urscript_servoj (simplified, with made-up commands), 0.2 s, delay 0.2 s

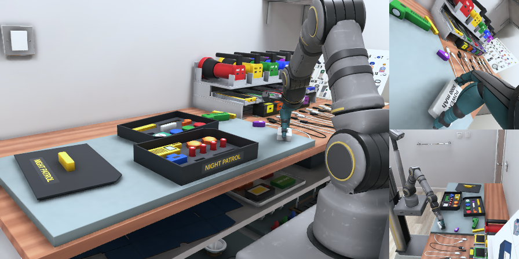R joints 24 24 -20 102 -6 20 22, 436 -351 43, 0 0 -100, 54 -84 0, 81, tips 12 -9 104, 18 85 105, 3 84 105. Torso joints 480. Base. Camera -148 597 360, 69 -66 -29, -68 -73 4
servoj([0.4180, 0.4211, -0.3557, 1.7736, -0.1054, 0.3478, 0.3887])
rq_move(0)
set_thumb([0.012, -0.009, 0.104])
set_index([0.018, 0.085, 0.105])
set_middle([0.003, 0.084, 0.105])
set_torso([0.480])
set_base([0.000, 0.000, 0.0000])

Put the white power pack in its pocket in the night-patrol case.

servoj([0.3364, 0.3742, -0.4150, 1.7896, -0.1515, 0.3972, 0.4711])
rq_move(54)
set_thumb([0.013, 0.014, 0.106])
set_index([0.017, 0.074, 0.108])
set_middle([0.003, 0.077, 0.106])
